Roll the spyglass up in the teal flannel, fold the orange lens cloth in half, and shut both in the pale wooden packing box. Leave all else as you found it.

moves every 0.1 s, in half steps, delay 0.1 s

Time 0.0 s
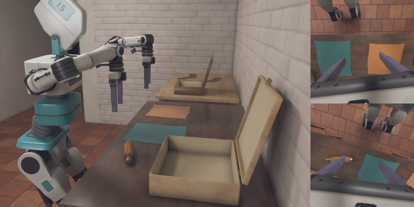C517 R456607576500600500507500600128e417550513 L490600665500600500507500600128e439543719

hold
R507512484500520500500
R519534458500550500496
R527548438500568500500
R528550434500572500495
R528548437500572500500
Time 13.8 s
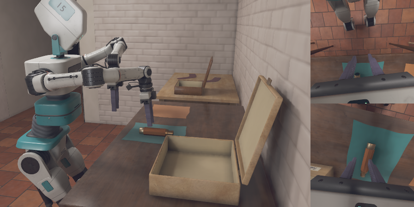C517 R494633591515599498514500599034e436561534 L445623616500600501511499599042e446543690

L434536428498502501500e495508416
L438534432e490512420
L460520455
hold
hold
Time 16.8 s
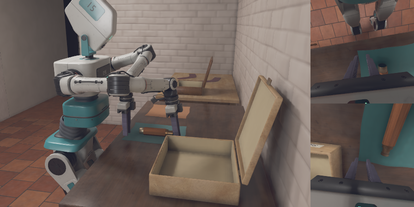C517 R528646571517598496523500597030e466567520 L465646586500600500523500597030e490551651

R500522500 L500524500
R500510500
hold
R500504500
hold
R500504500500500500496 L498506501500500500496
hold
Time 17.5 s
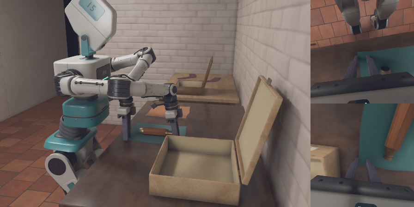C517 R529651571517598496523500597030e466570520 L465651586500600500523500597030e490554650

R500504500500502500490 L498504501500500500490
R500504500501502502490 L500504500500500500490
R500504500501502502490 L500504500500502500490
R500504500500502500490 L500504500500502500490
R500504500500500500490 L500504500500502500490
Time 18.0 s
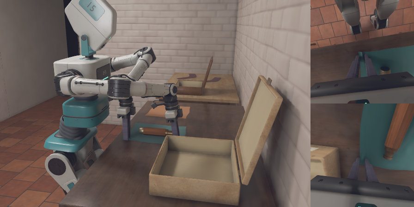C517 R529651571517599496524500597020e466570520 L465651586501600500524500597020e490554650

R500504500502500499490
L500504500501500502495
R500504500500502500493 L500504500501500502495
R500504500500500500495
R500504500500500500495
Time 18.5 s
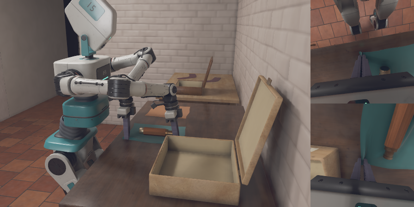C517 R528651571517598496525500597010e466570520 L465651586500600501524499597003e490554650

R500504500501500502495
hold
hold
hold
hold
R502482512 L502482512
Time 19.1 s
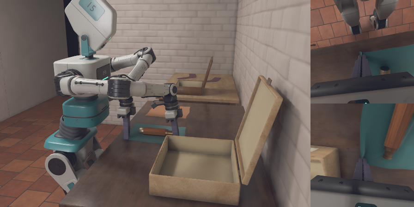C517 R528651571517598496524499597002e466570520 L465651586500600501524499597003e490554650

R505460525500498500500 L505460525
R509448532 L506450532498498501500e503462541
R509452532 L507452533e501464541
R508460535 L508460535500498500500e502472543
R509466539500498500500 L511468541
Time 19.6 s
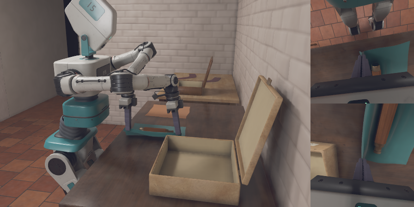C517 R530640578517598496524499597002e468566524 L467640593500600500523500597002e491547658

R511474548 L511476548
R512482552 L511484551
R512490552 L512490552
R512498552 L511498551
R511510548 L511512548
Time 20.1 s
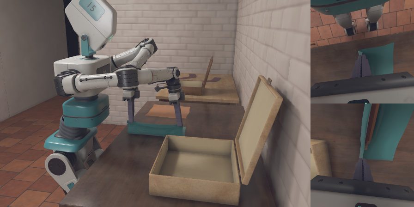C517 R533635592517599496523500597002e473563535 L470635607500600499523501597002e492543673

R511524541 L509524542
R509538529 L506538529
R506546516 L504546517
R501546504 L501546504e507516489
R499540496499500498514 L499540496500500500514
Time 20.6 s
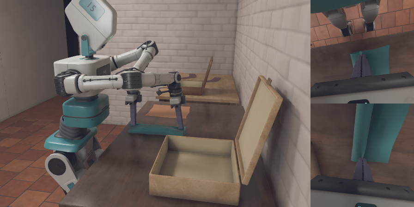C517 R535644600517599496523500597002e476567545 L472644615500600500523500597002e494547681

R499528493 L498526494
R502516493 L497514497
hold
hold
hold
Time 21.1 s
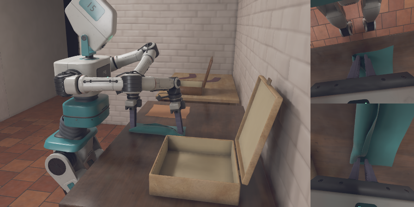C517 R535649599517598496523500597016e476571544 L472649614500600500523500597016e495549678

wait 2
R500468500 L500470500
R500440497500502500503 L502442499500498500504
R501438492502510499500 L503436497496494501500
R503454485502522499505 L508448491491488505515
R506468479504544499500e494478492 L518470477479470512500
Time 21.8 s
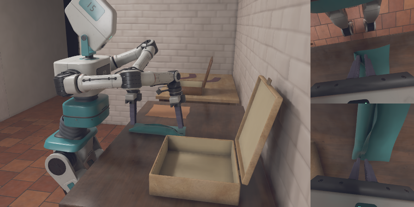C517 R535639598518598496526500597019e475566543 L472639614500600498521502598021e493545682

R508478472509564498500e495478494 L527488464469452519511
R509486467510572497500e495488488 L531498459465446524500
R510488465509572495504 L531498459463446528510
R509490464507572496500 L532496457463446528500e499542564
R509490464507574496500 L533494459463448528507e495542556
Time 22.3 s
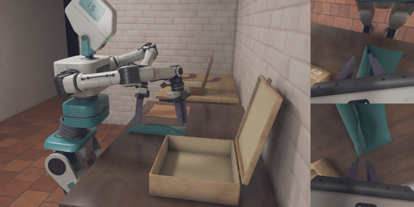C517 R537633590517598493574492567025e474561540 L479635604488594468477529593052e494553698

R508492462509574495500 L533494459466452534500e496550551
R508492462508572494505 L532494460467456541505
R509490464508572494500 L532494460469458547500
R509490464508574494500 L532494460469460550505
R509492464508574491500 L532496463467460548500
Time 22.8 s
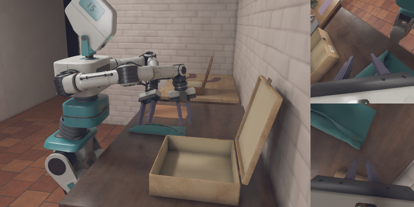C517 R540630580515598489599485502030e473560538 L488633593481572434428535560064e493568711

R509492464508572491504 L533498465469462550500
R507490465508572494500 L530502467471468553500
R509490464508574494500 L527506472473474552500
R509492464507574489500 L517506483482484531500
R509492464505572488503 L505502493493494511500
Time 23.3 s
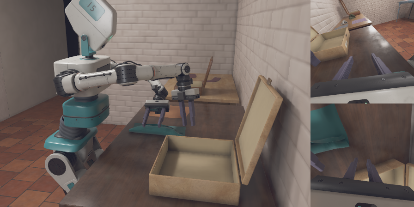C517 R542628570513598486575481437034e472559535 L497633584478540411403504525069e489593715

R508490462507572489500 L499498498498500501500
R509490464507572489500
R509490464507572489500
R509490464505572488500
R509490464505572488500e498488501
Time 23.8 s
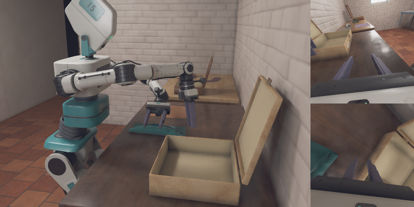C517 R545625560513598483514481403037e471558533 L497634583478536409403500523069e488596715

R508490462505574488503
R507490465504572486500
R509492464504572486500
R509490464504572486500
R509492464506572485500
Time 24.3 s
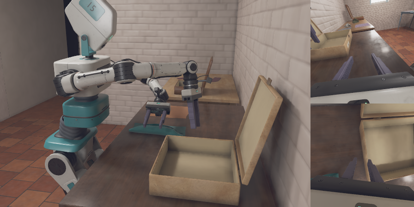C517 R547622550512597479446488416040e470556533 L497634583478536409403500523069e488596715

R509492464504572483500
R507492465504568486500
R505494481502540493500
R500498494500512497500
R500500500
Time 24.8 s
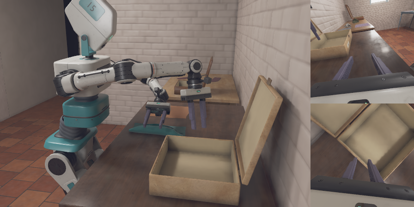C517 R549620541510597476408500461040e471557534 L497634583478536409403500523069e488596715

hold
L500504500
L499522496
L498542494
L498552494
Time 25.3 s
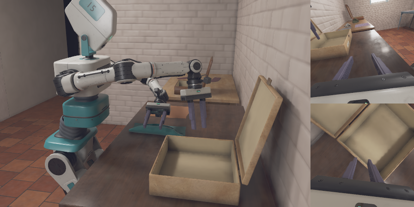C517 R549620541510597476408500461040e470556533 L497636583478536409403500523069e488597714

L500550497
L505526522
L511500551
L516492565
L516490565
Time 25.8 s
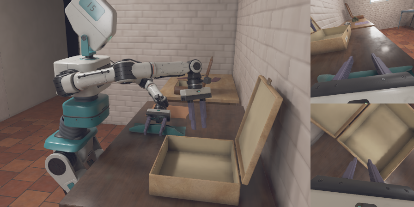C517 R549620541510597476408500461040e470556533 L498644587479536409403500523069e485603716

L514490564e478482545
L514488564
L516490565500500500500
L515488561
L509480542
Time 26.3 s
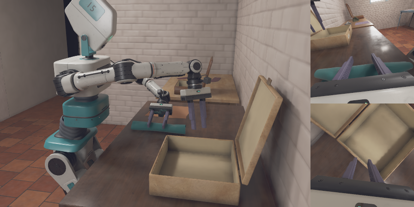C517 R549620541510597476408500461040e470557533 L502641605479536409403500523069e478599728

L503476513
L492494465
L483522430
L487536441
L496534477
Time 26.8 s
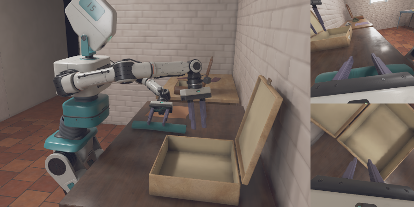C517 R549620541510597476408500461040e470557533 L501639603478536409403500523069e479599727

L505516522
L512498552
L516494565
L517492567
L516490565e476480533
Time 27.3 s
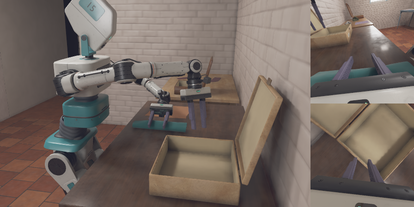C517 R549620541510597476408500461040e470557533 L503642608479536409403500523069e476600730

L516490565
L516488565
L513486559
L506480529
L499482493
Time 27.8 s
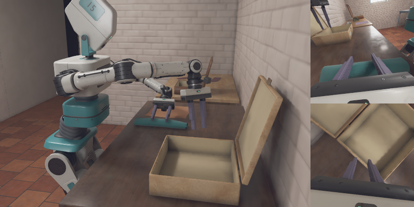C517 R549620541510597476408500461040e470556533 L507639626479536409403500523069e469596738

L490502451
L482528426
L488536448
L497532487
L508514528
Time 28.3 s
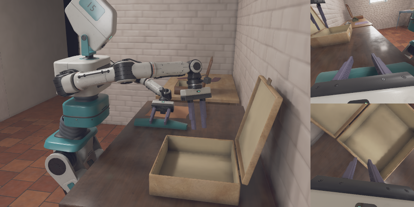C517 R549620541510597476408500461040e470556533 L505642615478536409403500523069e473599733

L512502555
L517498570e478480529
L517494570
L515492568
L517490567
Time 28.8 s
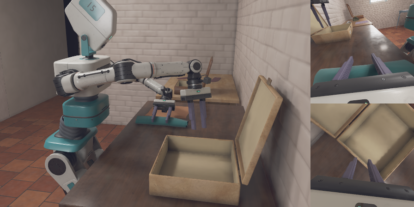C517 R549620541510597476408500461040e471557533 L508641628479536409403500523069e469596738

L517490567
L514492564
L508496540
hold
hold
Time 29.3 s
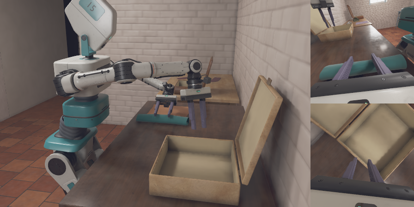C517 R549620541510597476408500461040e470556533 L511639643479536409403500523069e464593743

hold
hold
R500520500 L505476503
R500536500 L509452498504498502495
R500528500 L515454472520488502500
L522472439538478502489
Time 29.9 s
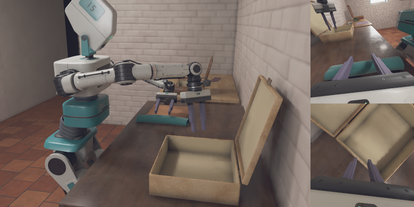C517 R549624541510597476408500461040e471558533 L512633643479537409403499522069e464591743

L526484416548472504500e552454469
L528490406549470506491
L531492403549468503500
L530492405549468503494
L528490406551468504500
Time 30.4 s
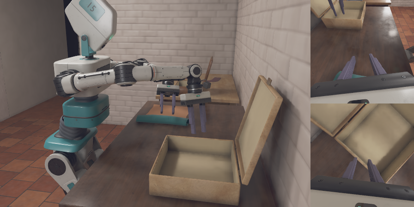C517 R549625541510597476408500461040e471559533 L519629621497571430400492496052e480578731

L529490407552466503494
L528488409549466503500
L523488415547470503500
L512492446530482501500
hold
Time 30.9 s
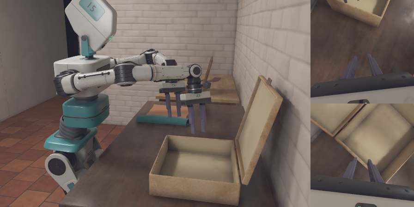C517 R549625541510597476408500461040e471559533 L527626596509596472407498464040e498559686

hold
hold
hold
hold
R500500500
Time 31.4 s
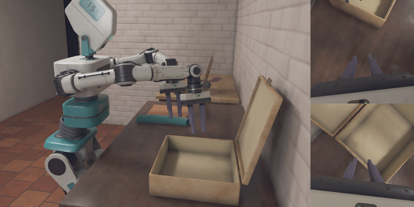C517 R549625541510597476408500461040e471559533 L527625593510597476408500462040e497558681

L499500498
hold
hold
hold
B499500502
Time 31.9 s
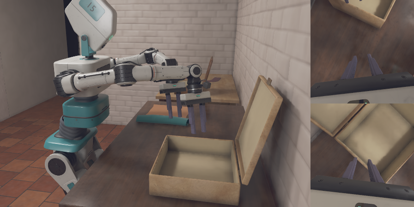C517 R549625541510597476408500461040e471559533 L527625593510597476408500462040e498558681

B499500508
B500500518
B500500528
R503500503 L500502503500498500500 B500500537
L500500503 B500500545
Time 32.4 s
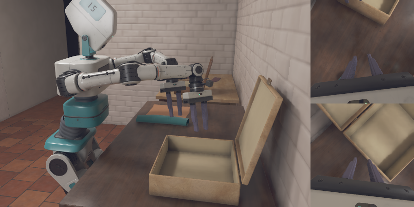C517 R554625551512597477411500455040e475559536 L529626602512597477410500456040e494558686

B500500553
R501500502 B500500561
L498500501 B500500567
B500500571
B500500575
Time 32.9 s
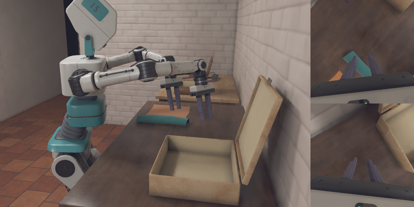C517 R566625588517597480423500436040e492559555 L530626632517597480423500436040e479558705

R500500500 L500500500 B500500577
B500500578
B500500578
B500500577
B500500575
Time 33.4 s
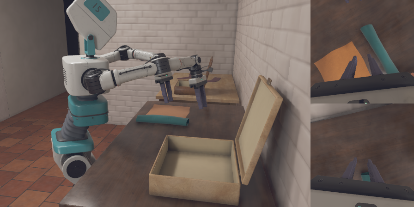C517 R569625640522597486445500416040e508559586 L521625671522597486446500416040e451558725

B500500571
B500500566
B500500560
B500500553
B500500545
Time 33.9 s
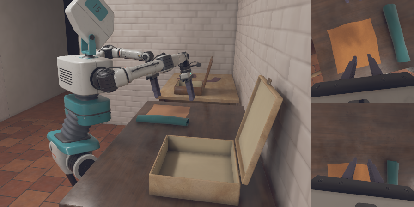C517 R559625683525597492469500405040e514559616 L505625700525597492469500405040e422558735

B500500536
R500500497 L502500499 B500500527
B500500518
R503500497 L503500497 B500500508
hold
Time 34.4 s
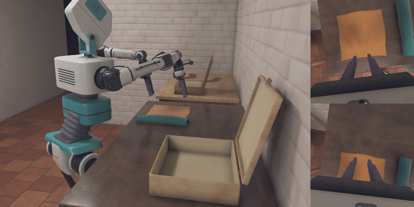C517 R552625700526597495479500402040e514559631 L496625712526597495480500402040e408558737

hold
hold
L498500501
hold
hold
R504532492500502500500 L505532496500502500500
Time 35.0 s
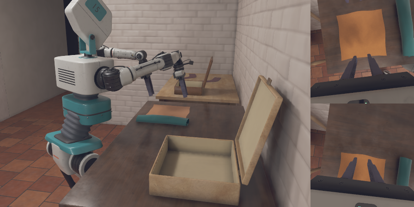C517 R552625700525597495479500402040e514559631 L496626711525597495479500402040e408558737

R507564486 L509564492500504500500
R507576486500502500500 L511576491
R505572488500504500500 L508570494500502500500
R504568492 L503566495500502500500
R500562497 L502562499
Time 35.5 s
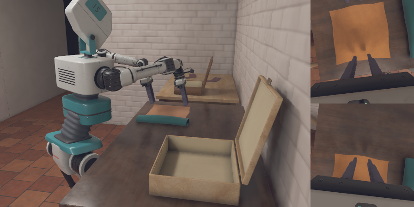C517 R553640697525597494477500403040e517565628 L498640710525597494477500403040e411565737

R500546500 L500546500
R500528500 L499528498
R500512500 L500512500
R500504500
R500504500498500501497
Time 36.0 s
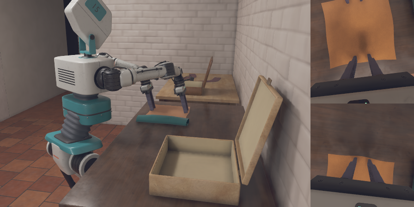C517 R553651696525597494477500403040e517571629 L499650709525597494477500403040e412571736

hold
R500504500500500500500
R500504500500500500509
hold
hold
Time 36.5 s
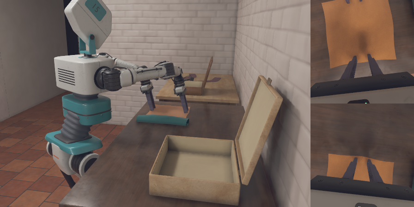C517 R553651696525597494477500403037e517571629 L499650709525597494477500403040e412571737

hold
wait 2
R500506500500500500494 L500506500500500500494
R500506500500500500490 L500506500500502500490
R500506500501502502490 L500506500500502500490
R500506500501502502490 L500506500500500500490
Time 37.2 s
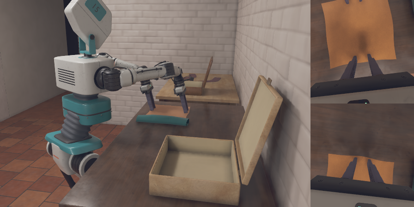C517 R553651696526596494477500403039e517571629 L499650709526596494476500403035e411571737

R501506502500500500490 L498506501501500502490
R501506502500500500490 L498506501501502502490
R500506500500502500490 L498504501500502500490
R502504499500502500490 L498504501500500500490
R500504500500500500490 L500504500498500501495
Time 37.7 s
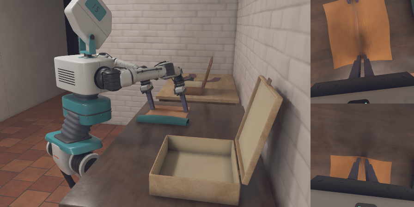C517 R553651696525597494475500403019e517571629 L499650709526596494475501403011e411571737

R500504500500500500490 L498504501500500503495
R500504500500500500491
R503504500501500502495
R503504500501500502495 L500504500500500500500
hold
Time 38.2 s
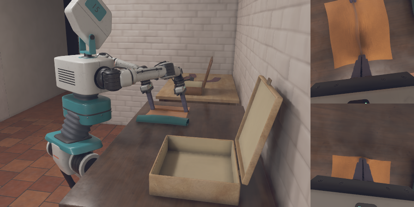C517 R553651696525597494475501403002e517571629 L498650709525597494475500403002e412571737

R500504500
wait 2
R500472500 L500472500
R500440500 L500440500
R500422500 L500422500
R499424498 L498424501
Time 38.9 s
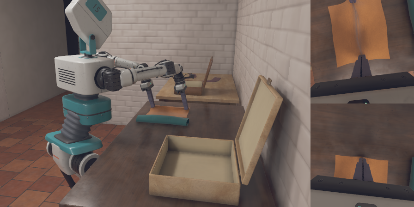C517 R553644696525597494475501403002e517568628 L499644709525597494475500403002e411568737

R500426500 L500426503
R501428502 L501428504
R501428504502502499500 L503428510502502499500
R501428510503506497500 L505430522506506498500
R503432519510512494500 L509432542512512495500
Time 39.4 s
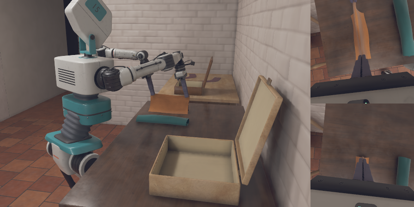C517 R553624697525597495475501403002e516558628 L499623711526596494475501403002e409558736

R505434527518518490500 L516434560518518493500e492466494
R506434532521522490500 L521434571521520490500
R504434536521522490500 L522436576522522489500
R502434537522522489500 L522436579522522489500
R502434537522522489500 L523436577522522489500
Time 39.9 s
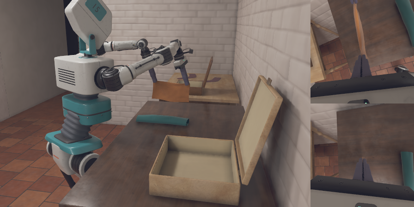C517 R554605704532595505460518410002e512550629 L503605727533594505460519410002e407550735

R502434537521520490500 L526434575522522489500
R503440534519520492500 L524440569521520490500
R501464520513512494500 L515464542513512494500
R500490506
R503500500 L501500502
